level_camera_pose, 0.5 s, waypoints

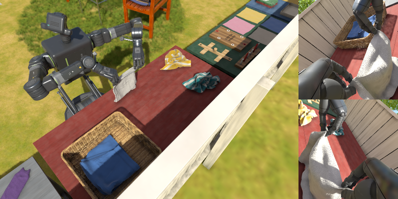R -211 950 886, 13 99 0, 99 -13 2, 1, tips 14 37 125, 21 54 127, 7 53 128, -13 47 122, -28 49 110. L -72 950 1027, 1 99 -13, -8 13 99, 0, tips 19 -43 124, 24 -60 126, 3 -50 126, -13 -47 122, -27 -50 109. Base. Camera 1951, 1 79 61, 100 -2 0
R447737472513599500599487502001t500500500i500500500m500500500r500500500l500500500 L482738507501599487492513599000t500500500i500500500m500500500r500500500l500500500 B500500500

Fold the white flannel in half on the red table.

R455747464511599500599489502000t507540479i497475488m498484491 L490748499501599489492511599000t501464480i496521491m502512493
